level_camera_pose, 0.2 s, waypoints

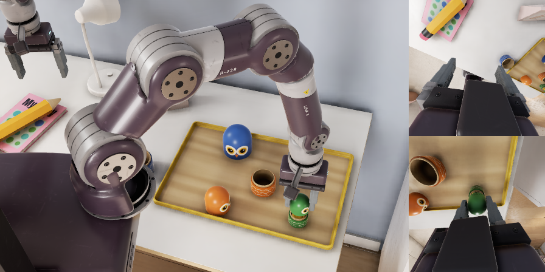R 144 973 713, -1 100 -2, 97 1 -24, 43. L -440 777 980, 0 100 0, 100 0 -4, 94. Base. Camera 1053, -5 72 69, 100 7 0
R536743428499600498597501476043 L390694495500600500600500496094 B500500500

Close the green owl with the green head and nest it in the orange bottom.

R536745428499600498597501476033
